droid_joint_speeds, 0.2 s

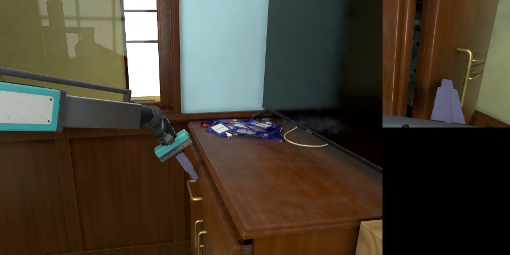R joints -4 75 244 -29 -56 -29, 886 -54 736, 37 -37 -85, -60 60 -53, 0. Torso joints 641. Camera 90 -639 1205, 77 58 -28, 60 -80 -1

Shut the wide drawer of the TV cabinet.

[0.08, 0.02, 0.052, 0.03, 0.02, -0.09, 1.00, 0.000]
